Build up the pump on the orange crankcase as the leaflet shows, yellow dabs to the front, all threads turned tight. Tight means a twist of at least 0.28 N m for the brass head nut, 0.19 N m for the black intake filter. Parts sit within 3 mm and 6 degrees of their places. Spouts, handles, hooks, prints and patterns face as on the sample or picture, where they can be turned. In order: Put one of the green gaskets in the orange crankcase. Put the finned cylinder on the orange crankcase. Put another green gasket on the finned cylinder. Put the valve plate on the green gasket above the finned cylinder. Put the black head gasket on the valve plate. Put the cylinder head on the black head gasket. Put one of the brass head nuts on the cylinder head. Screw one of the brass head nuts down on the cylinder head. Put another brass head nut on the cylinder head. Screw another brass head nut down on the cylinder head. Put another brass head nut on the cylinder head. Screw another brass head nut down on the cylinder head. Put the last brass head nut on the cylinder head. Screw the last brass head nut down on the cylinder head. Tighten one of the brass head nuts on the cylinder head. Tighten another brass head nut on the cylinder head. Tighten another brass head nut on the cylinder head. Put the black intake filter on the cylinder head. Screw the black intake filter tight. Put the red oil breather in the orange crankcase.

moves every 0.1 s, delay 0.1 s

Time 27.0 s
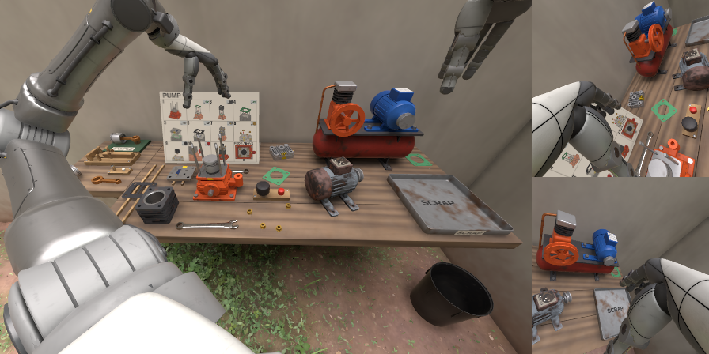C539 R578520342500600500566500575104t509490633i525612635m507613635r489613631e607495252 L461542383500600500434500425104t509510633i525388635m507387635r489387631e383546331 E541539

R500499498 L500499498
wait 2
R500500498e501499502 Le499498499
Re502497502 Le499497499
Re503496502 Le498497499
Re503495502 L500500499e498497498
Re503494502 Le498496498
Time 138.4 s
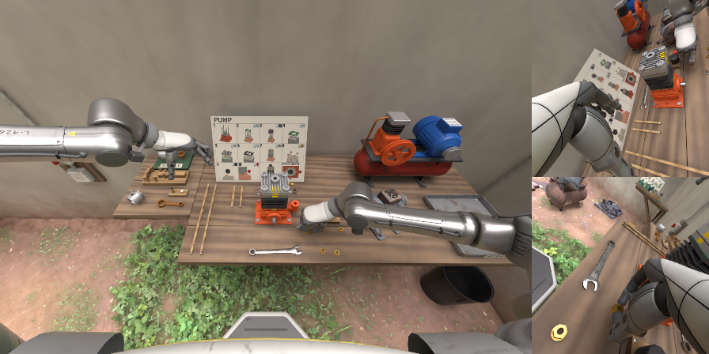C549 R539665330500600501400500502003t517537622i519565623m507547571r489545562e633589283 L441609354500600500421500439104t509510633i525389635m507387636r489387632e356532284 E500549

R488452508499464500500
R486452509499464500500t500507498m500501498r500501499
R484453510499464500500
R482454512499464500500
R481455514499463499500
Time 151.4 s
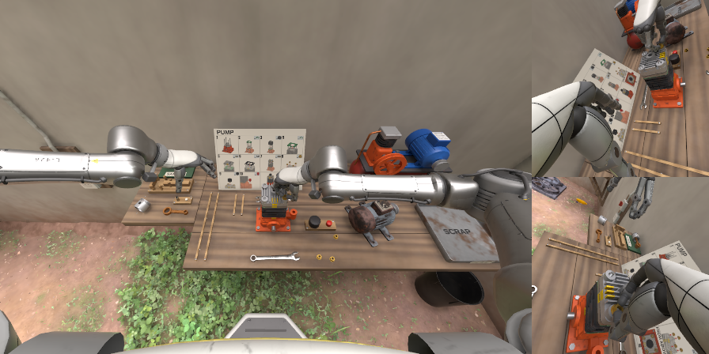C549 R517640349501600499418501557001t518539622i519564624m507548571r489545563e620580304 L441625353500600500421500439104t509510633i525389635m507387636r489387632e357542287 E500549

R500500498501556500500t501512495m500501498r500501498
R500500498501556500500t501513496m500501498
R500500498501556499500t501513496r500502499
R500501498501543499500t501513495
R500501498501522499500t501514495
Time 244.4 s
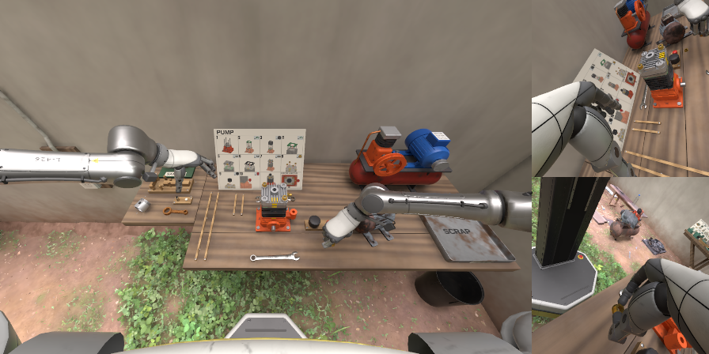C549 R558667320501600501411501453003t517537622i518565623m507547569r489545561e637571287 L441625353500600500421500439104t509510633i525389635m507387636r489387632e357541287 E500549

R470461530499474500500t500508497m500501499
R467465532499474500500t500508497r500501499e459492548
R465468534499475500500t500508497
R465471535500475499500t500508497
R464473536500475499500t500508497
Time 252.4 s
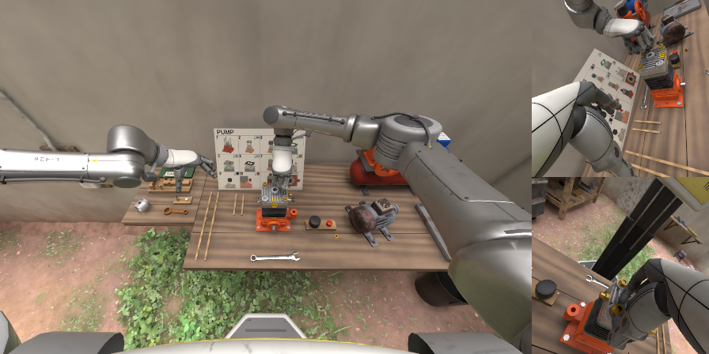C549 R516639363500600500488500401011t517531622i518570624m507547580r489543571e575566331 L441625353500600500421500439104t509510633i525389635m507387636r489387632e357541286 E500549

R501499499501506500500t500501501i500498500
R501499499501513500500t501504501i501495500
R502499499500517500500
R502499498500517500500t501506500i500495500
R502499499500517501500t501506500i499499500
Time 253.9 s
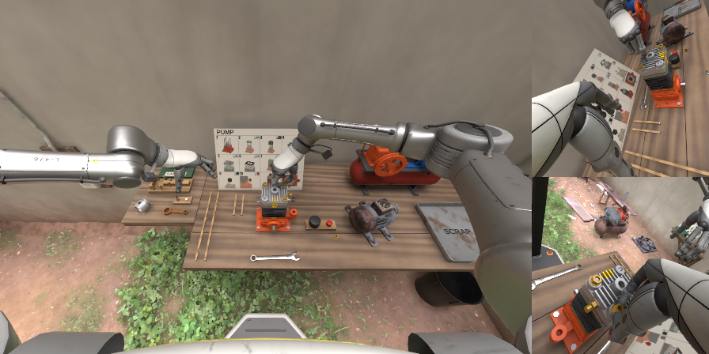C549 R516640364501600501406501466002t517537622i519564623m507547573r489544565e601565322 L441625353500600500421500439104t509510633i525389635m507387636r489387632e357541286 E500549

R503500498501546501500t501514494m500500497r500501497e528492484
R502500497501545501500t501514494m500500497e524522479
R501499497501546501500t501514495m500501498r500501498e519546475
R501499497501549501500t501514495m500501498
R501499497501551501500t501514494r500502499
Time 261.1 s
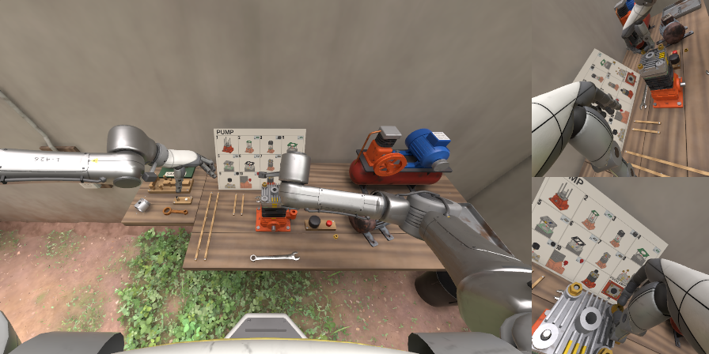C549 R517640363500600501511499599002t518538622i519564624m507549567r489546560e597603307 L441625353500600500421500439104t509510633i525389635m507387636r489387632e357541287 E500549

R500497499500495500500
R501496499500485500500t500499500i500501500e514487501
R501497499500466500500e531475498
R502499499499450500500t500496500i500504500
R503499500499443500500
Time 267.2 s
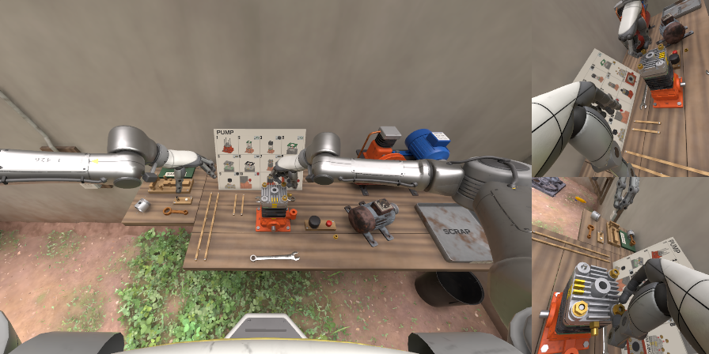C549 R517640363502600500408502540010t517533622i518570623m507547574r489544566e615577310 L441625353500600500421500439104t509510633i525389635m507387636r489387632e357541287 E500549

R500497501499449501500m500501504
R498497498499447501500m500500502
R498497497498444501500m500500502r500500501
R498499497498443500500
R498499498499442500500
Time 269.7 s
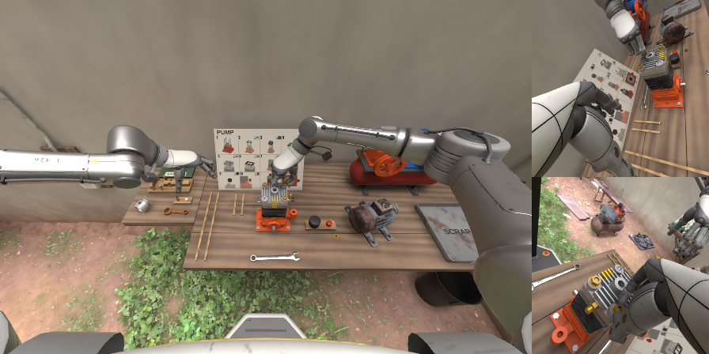C549 R516640364502600500405502470002t518538621i519565623m507547577r489543568e602568321 L441625353500600500421500439104t509510633i525389635m507387636r489387632e357541286 E500549

R503500498500549501500t501512496i502486493m500500497r500500497e528504481
R502500497500547502500t501511496m500500497r500500497
R501501496501548501500t501511496m500500497r500501497e515541477
R501501496501552501500t501511496m500500497r500501497e505553477
R501500497501555500500t501511496m500500497r500501497
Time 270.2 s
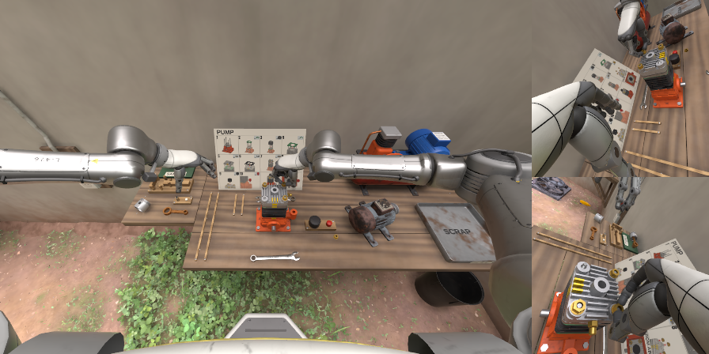C549 R517640363501600499415502553001t518539621i519565624m507547572r489544563e615573311 L441625353500600500421500439104t509510633i525389635m507387636r489387632e357541286 E500549

R500500497502557500500t500511496m500500497r500501498
R500500497502557500500t500511496m500501498
R500500497501557500500t501511496m500501498r499502499
R500500498501547499500t501511496m500502499e458529507
R500500498501527499500t501511496m500501499
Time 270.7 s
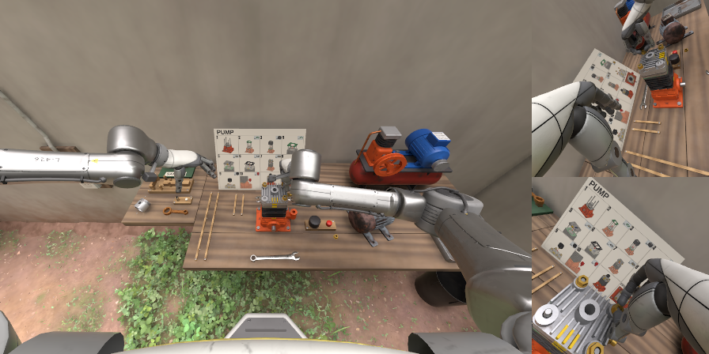C549 R517640363499600499497501600001t518539621i519564623m507548568r489546560e604598306 L441625353500600500421500439104t509510633i525389635m507387636r489387632e357541287 E500549

Rt501511496
R501500498500501499500t501511496
Rt501511496
Rt500506498i501492497
R501500499499500501500t500501500i500499500
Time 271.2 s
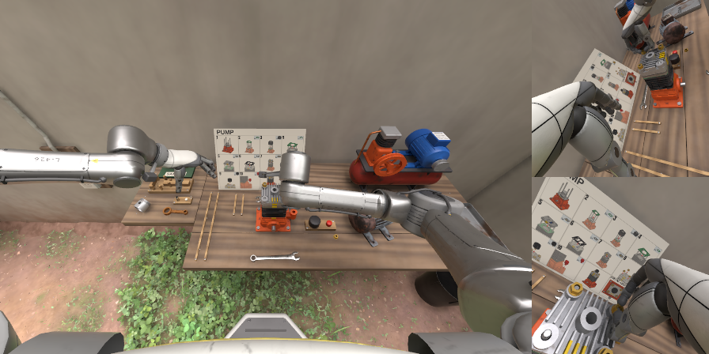C549 R517640363500600500511500599001t518539621i519564623m507549568r488547560e598602308 L441625353500600500421500439104t509510633i525389635m507387636r489387632e357541287 E500549

R501499499499498501500t500499500i500501500
R501497499499496501500
R501496499500485501500t500499500
R501497500501465501500t500499500i500500499
R501499499501450501500t500496500i500503500e539466496
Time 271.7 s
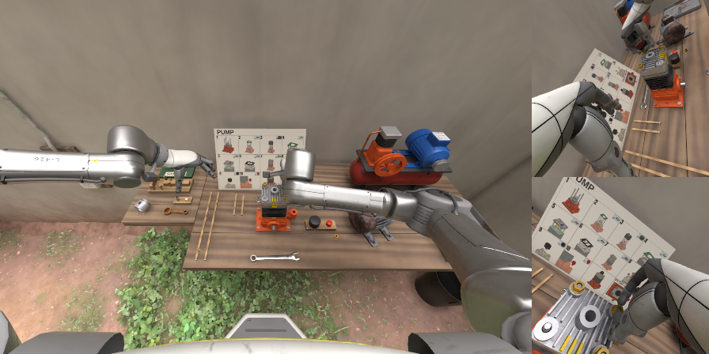C549 R517639363499600498496502600004t518537621i519566623m507549568r488547560e601600307 L441625353500600500421500439104t509510633i525389635m507387636r489387632e357541286 E500549

R502499499501443501500i500504500
R502498500500442502500
R501498500500441502500i500501500
R500497501500444502500i499500500m500499505r500498504e501435524
R500497502500450502500t500499500m500499506r501497507
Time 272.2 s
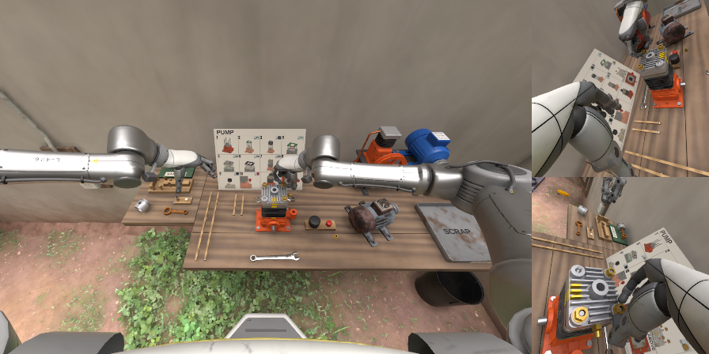C549 R517640363501600498414501551009t517533621i519570623m507549568r488547560e615579309 L441625353500600500421500439104t509510633i525389635m507387636r489387632e357541287 E500549

R501496502500453502500m500500506r501497507
R500497500500452502500t500499501m500500507r500499506
R498497499500449502500t500499501r500500504
R498498498500445502500m500499504
R498498497499443501500
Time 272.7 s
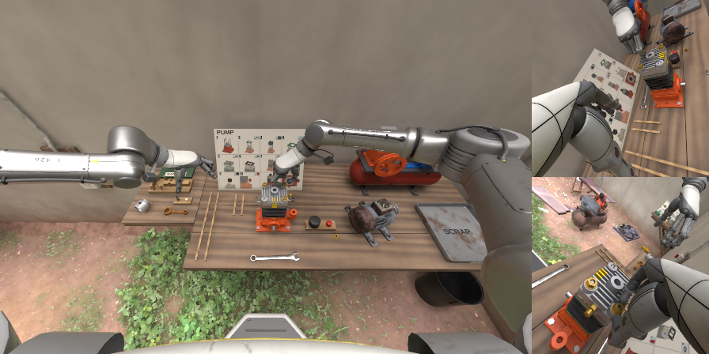C549 R517640364499600500405499468010t517532622i518570623m507547578r489544570e606565320 L441625353500600500421500439104t509510633i525389635m507387636r489387632e357541287 E500549

R498499497499442500500m500500501r500500501e440506524
R498500498500442500500m500500501
R499500498501441500500e439493519
R500500497500443500500
R500499498500460499500
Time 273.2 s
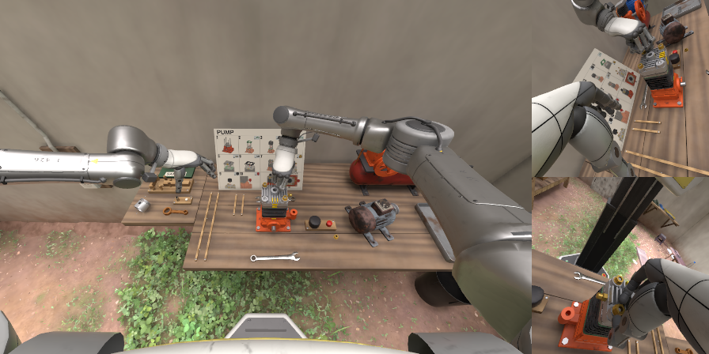C549 R516640363498600499477499403010t517532622i518570623m507547580r489544571e581567329 L441625353500600500421500439104t509510633i525389635m507387636r489387632e357541286 E500549

R501499498500482499500
hold
hold
hold
hold
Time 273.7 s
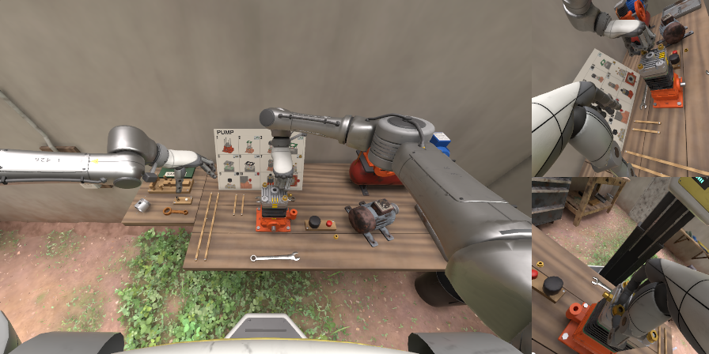C549 R516640363498600499502499400010t517532622i518570623m507547580r489544571e572566331 L441625353500600500421500439104t509510633i525389635m507387636r489387632e357541286 E500549

R500499499500503500500t501503500i500498500
R500499499500506500500t501505500i500495500
R501499499500508500500t501505500
R501499499500512500500t501505500i500495500e505499499
R502499499500528500500t501505500i501495500
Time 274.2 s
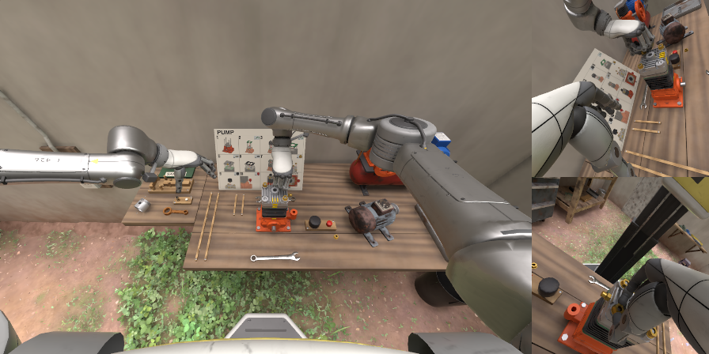C549 R516640363499600498494498400004t517536622i518566624m507547580r489544571e573567331 L441625353500600500421500439104t509510633i525389635m507387636r489387632e357541286 E500549

R502499499500545499500t500505498i501495498r500500499e536501492
R503499499499555500500t501510496i502490495m500500497r500500497
R503500499499558500500t501515494i502486492e552499483
R503499499500558500500t501515494i502487493m500500496r500500497
R503499498500557500500t502516494i503486493m500500497r500500497
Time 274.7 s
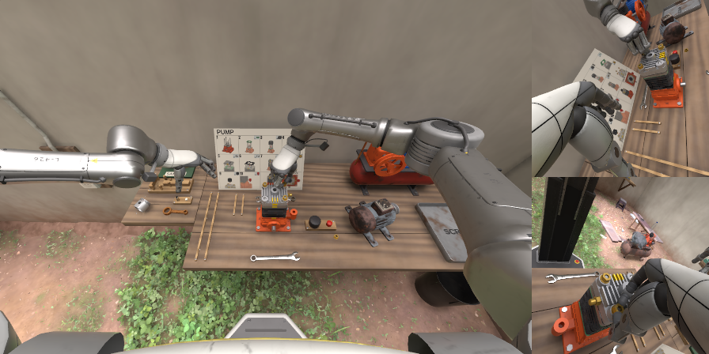C549 R516640363500600498422499437002t517537623i519564624m507547577r489544568e591566326 L441625353500600500421500439104t509510633i525389635m507387636r489387632e357541286 E500549

R502500498500553501500t502516494m500500497r500500497e541487481
R503500498500548501500t502516494m500500497r500500497
R503500498500544500500t502515494m500500497r500501497e524488487
R501500496500542500500t502515494m500500497r500501497e521517483
R500500495500542501500t502515494m500500497r500501497e519548476
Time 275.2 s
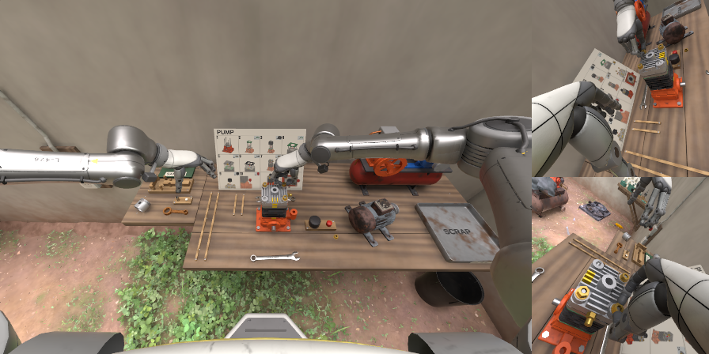C549 R517640364500600498402501519002t518538623i520565624m507547572r489544564e610559318 L441625353500600500421500439104t509510633i525389635m507387636r489387632e357541287 E500549

R500500495500547501500t502515494m500500497e512565473
R500500496500554500500t502515494m500501498r500501498
R500500496500558500500t502515494m500501498
R499500497501558500500t502514494m500501499r500501499
R499500497501558499500
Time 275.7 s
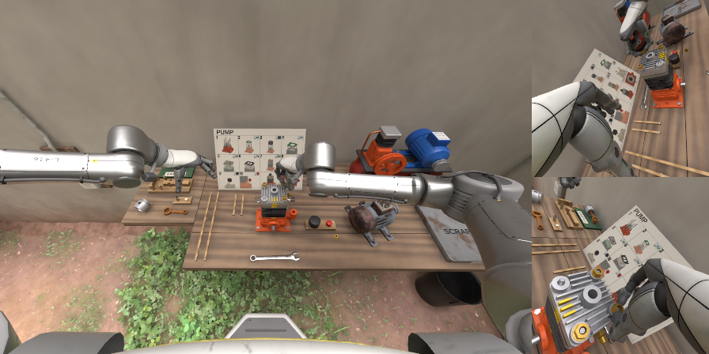C549 R517640363499600498453501588002t518538623i520565624m507548568r489546560e613585307 L441625353500600500421500439104t509510633i525389635m507387636r489387632e357541286 E500549

R499499497500552499500e456533507
R499499498500533499500
hold
hold
Rt502514495
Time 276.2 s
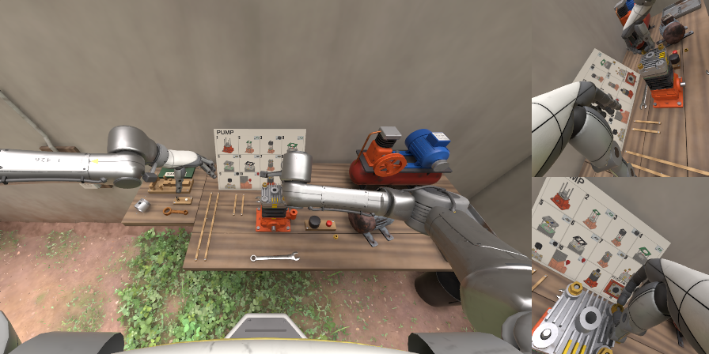C549 R517641363498600499510501599002t518538622i520565624m507548568r489546560e600599308 L441625353500600500421500439104t509510633i525389635m507387636r489387632e357541287 E500549

R500499499499500500500t501507498i501493497
R500499499499500501500t500499500i500499500
R500497499499497501500i500501500
R500496499500491501500t500499500
R500496499501473501500t500499500i500501500
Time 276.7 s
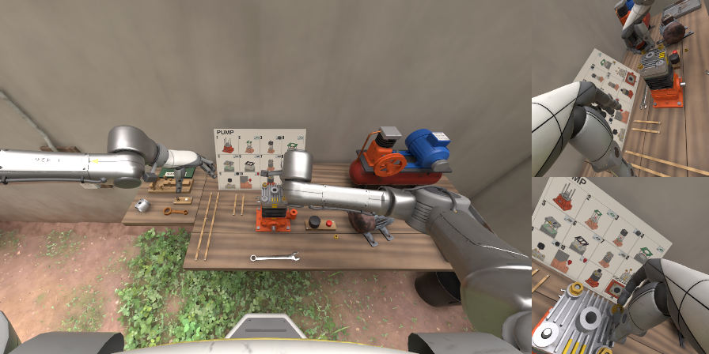C549 R517640363498600497508503600004t517537623i519566624m507548568r489546560e600599308 L441625353500600500421500439104t509510633i525389635m507387636r489387632e357541287 E500549

R501498500501455501500t500498500i500502500e536471495
R502499499501444502500t499495500i499505500m500500501r500500501
R503499500501442503500i499503500m500499506r500498505
R502499500501443503500m500498508r500497507
R500498500501445503500m500499508r500497507e504436522
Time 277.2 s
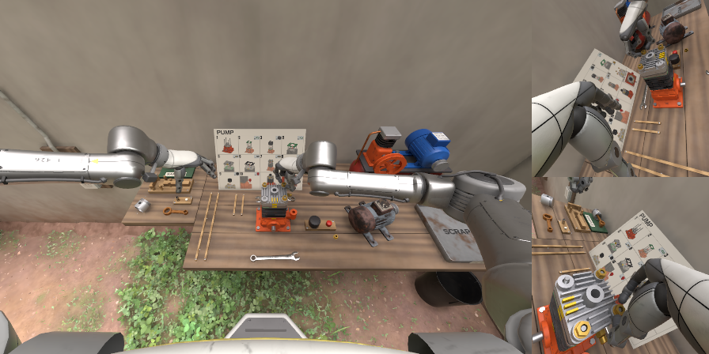C549 R517640363499600497431501573010t517532623i519570624m507547572r489545563e614585307 L441625353500600500421500439104t509510633i525389635m507387636r489387632e357541287 E500549

R500497501501449503500i499500499m500500506r500499506
R501496503501454502500
R500497501501455502500m500500502
R499498498501454502500r500501501e471502518
R499498497500451502500
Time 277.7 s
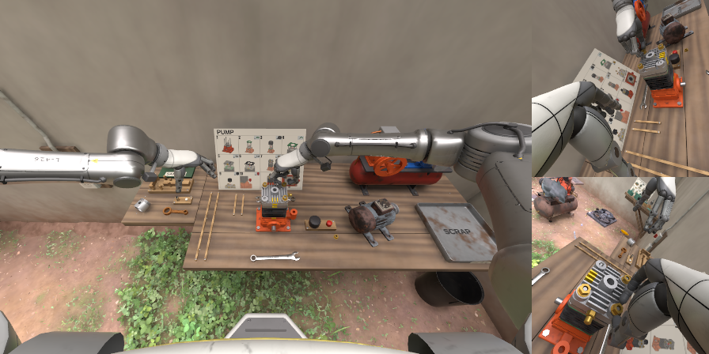C549 R517640364498600498400498496010t517532623i518570623m507547579r489543570e611562317 L441625353500600500421500439104t509510633i525389635m507387636r489387632e357541286 E500549

R499498498500447502500r500500501
R498499498500443501500m500501501e445511523
R498499498501441501500
R498499498501441501500
R499500497501441500500e439500516
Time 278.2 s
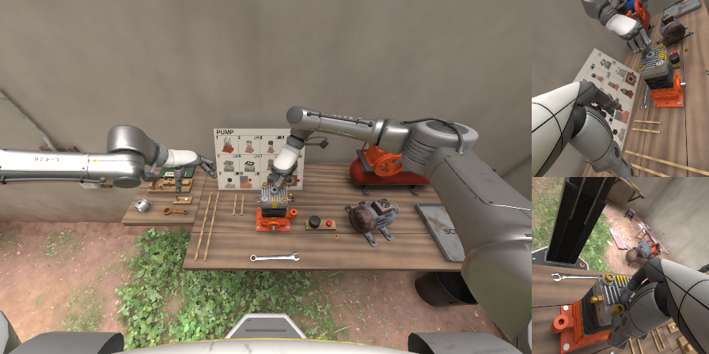C549 R516640363496600498446497416011t517532623i518570623m507547580r489543571e590566327 L441625353500600500421500439104t509510633i525389635m507387636r489387632e357541286 E500549

R500501497501447500500
R501499498501466499500
hold
R502499498
hold
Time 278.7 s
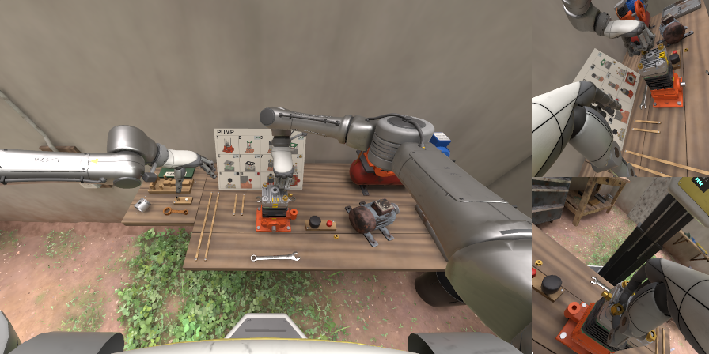C549 R516640363497600498503498400011t517532623i518570623m507547580r489543571e572566331 L441625353500600500421500439104t509510633i525389635m507387636r489387632e358541286 E500549

Rt500503499i500498500
R501499499500503500500t501506499i501495500
R501499499500506500500t501506500
R502499499499508500500i501495500
R501499499499513500500t500501500i500495500
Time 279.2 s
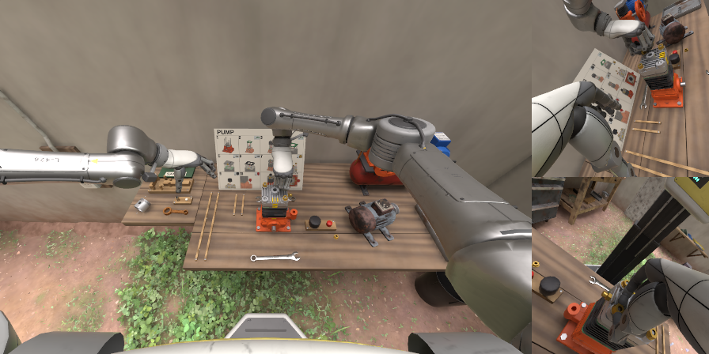C549 R516640363497600498498498400004t517537622i519566624m507547580r489543571e573567331 L441625353500600500421500439104t509510633i525389635m507387636r489387632e357541286 E500549

R501500499499530500500t500503499i500498499e520501496
R502500499499547499500t501509497i501493496m500500497r500501497
R503499499499556499500t501514495i502488494r500500497
R503499499499558499500t501515494i502487493m500500496r500500497e554498482
R503499499499558500500t501515494m500500497r500500497
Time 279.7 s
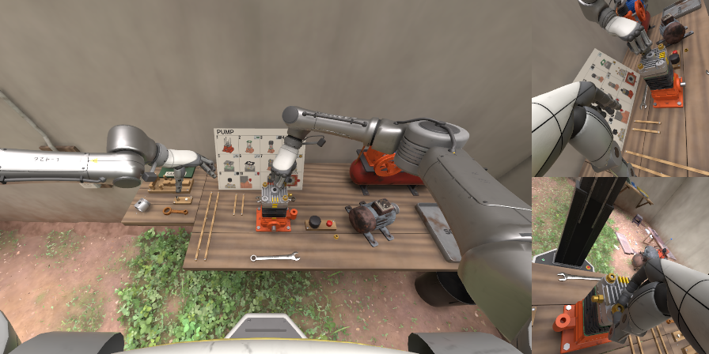C549 R516640363498600498435497424002t517537622i519565623m507547578r489544569e587567328 L441625353500600500421500439104t509510633i525389635m507387636r489387632e357541286 E500549

R503499498499557500500t501515494m500500497r500500497
R503500498499553500500t501515494m500500497r500500497e538486483
R503500498499548500500t501515494m500500497r500501497
R502500498499544500500t501515495m500500497r500501497e522489488
R501500497499541500500t501514495i503486494m500500497r500501497e521516483
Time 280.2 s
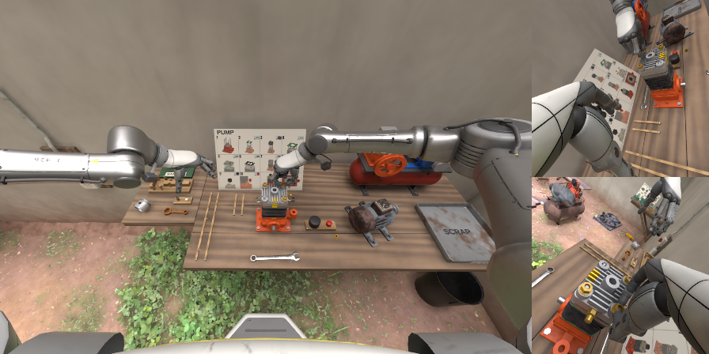C549 R517641364499600497400499506002t518538622i518566623m507548573r489544564e609560319 L441625353500600500421500439104t509510633i525389635m507387636r489387632e357541287 E500549

R501500496499542500500t501514495m500500497r500501497e519544477
R501500496499548500500t501514494m500500497e512562474
R501500496500554499500t501514494i502485493m500501498r500501499e499564478
R500500497500557499500t501514494m500501498r500501499
R500500497500558499500t501514495
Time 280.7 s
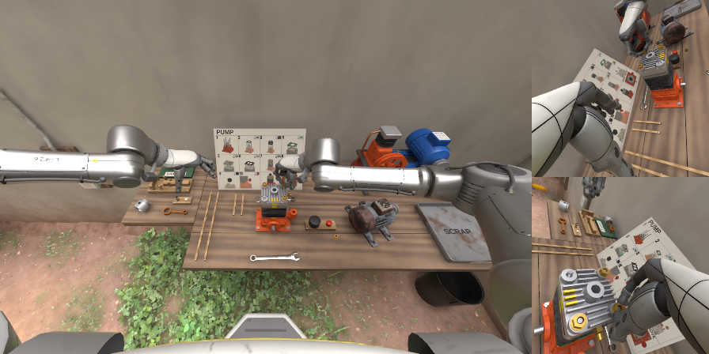C549 R517640363498600496437501578001t518539622i519566624m507548568r489546561e615579308 L441625353500600500421500439104t509510633i525389635m507387636r489387632e357541286 E500549

R499500498499558499500t501513495
R499499498499552498500t501513495e458531509
R500499498500532498500t501513495
Rt501513495
Rt501513495
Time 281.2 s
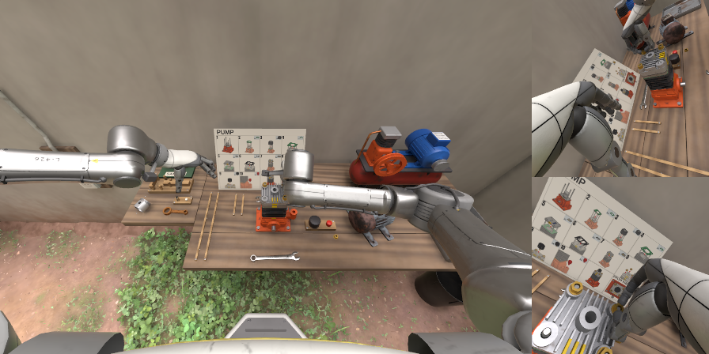C549 R517640363497600497511503599001t518539622i519565624m507549567r489546560e601598309 L441625353500600500421500439104t509510633i525389635m507387636r489387632e357541287 E500549

Rt501513495
Rt501509497i502490495
R500500499499500501500t500502499i500498499
R500499499498499502500t500499500i500501500
R501497499499496501500
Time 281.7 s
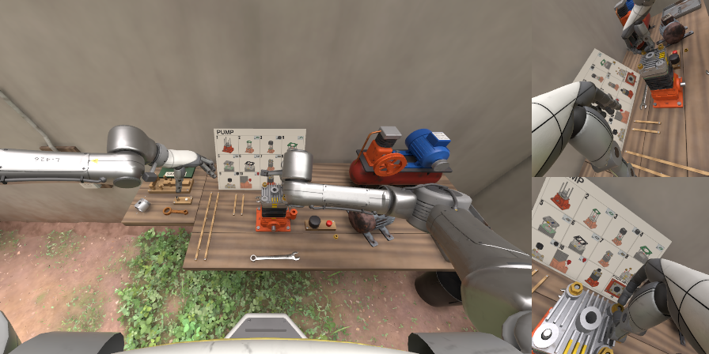C549 R517641363496600497511503599003t518538622i518566624m507549567r489546560e600598309 L441625353500600500421500439104t509510633i525389635m507387636r489387632e357541287 E500549

R501496499500488501500t500499500i500501500
R501497500501469501500i500501500
R501498500502452502500t499496500i499504500e536470494
R502499499503444503500t499495500m500499505r500498504
R502498500502443504500t499495500i499502500m500499506r500499506
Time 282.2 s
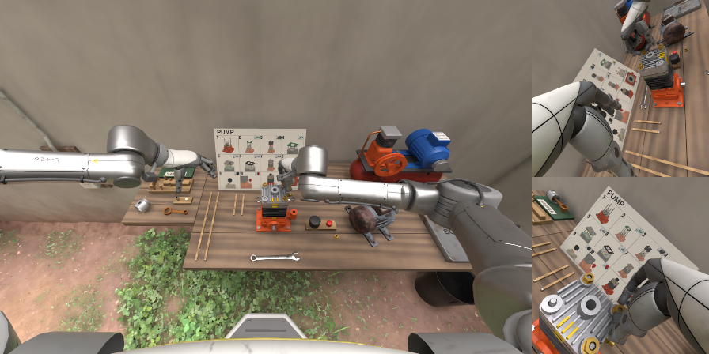C549 R517640363497600496462503593007t517535622i518569624m507549568r489546560e609591307 L441625353500600500421500439104t509510633i525389635m507387636r489387632e357541287 E500549

R501499500502446503500m500500506r500499506
R500498501502449503500t500499500m499500507r500499506e502438521
R500498501501454503500m499500506r500499505
R501496502501458503500m500499505r500499504
R500497500501458503500m500500502
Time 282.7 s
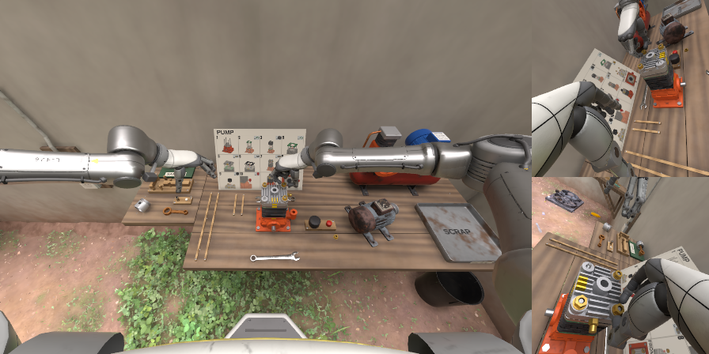C549 R517640363497600496404498529011t517532622i518571624m507547578r489544570e615566314 L441625353500600500421500439104t509510633i525389635m507387636r489387632e357541287 E500549

R499498499501453502500m500500501
R499498498501448502500m500500501e461516520
R498498497501444503500
R498498497501442503500e445512523
R498500497502441502500
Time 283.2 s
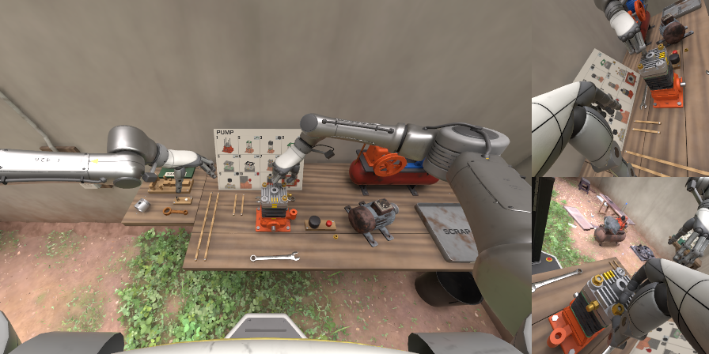C549 R517640364495600497416494445011t517532622i518571624m507547580r489544571e600566322 L441625353500600500421500439104t509510633i525389635m507387636r489387632e357541286 E500549

R498500498502441501500e437501520
R499501497502441501500
R500499497502446501500
R501499497501466500500
hold
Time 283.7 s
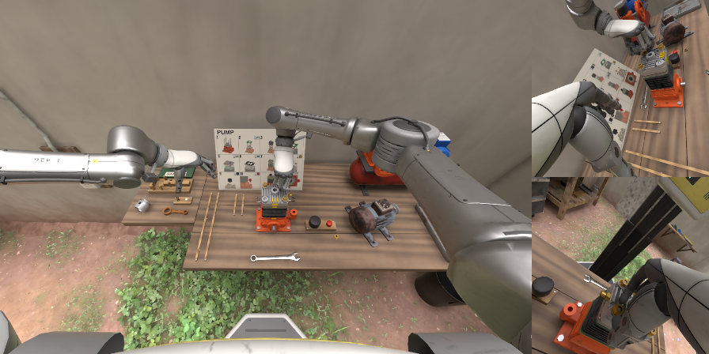C549 R516641363494600496498496400011t517532622i518571624m507547580r489544571e575568330 L441625353500600500421500439104t509510633i525389635m507387636r489387632e358541286 E500549

hold
hold
hold
R500499499i500499500
R500499499500499500500t501504500i501495500
